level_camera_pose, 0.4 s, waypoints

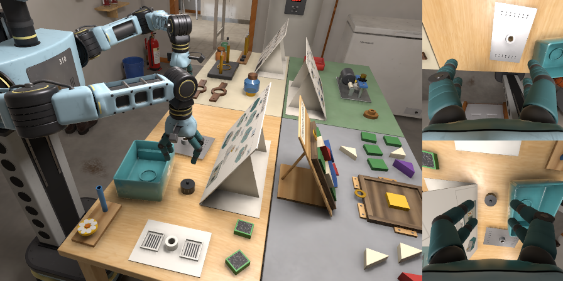R -67 513 631, -1 100 0, -99 -1 14, 58, tips 19 -38 131, 19 37 131, -19 37 131, -19 -37 131. L -99 469 1000, 0 100 0, -23 0 -97, 112, tips 19 66 131, 19 -66 131, -19 -66 131, -19 66 131. Base. Camera 697, 2 59 81, 100 -3 0
R483628408499600500401499514058t500500500i500500500m500500500r500500500 L475617500500600500477500403112t500500500i500500500m500500500r500500500 B500500500

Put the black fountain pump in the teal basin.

R485640413500600500414500449059i500501500m500501500r500499500
